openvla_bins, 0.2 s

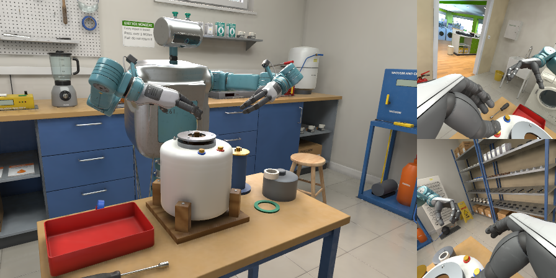R -78 -78 838, 38 38 84, 88 15 -46, 96, tips 15 -12 123, 23 104 125, 6 106 125. L 117 -102 954, -83 54 13, -2 -25 97, 23, tips 15 -27 124, 24 -66 125, 6 -66 125. Base. Camera 1243, 3 -97 -26

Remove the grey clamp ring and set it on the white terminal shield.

126 130 134 121 135 138 237 128 137 129 129 122 128 128 122 128 118 134 138 138 114 101 80 128 131 128 128 124 128 128 124 128 128 128 128
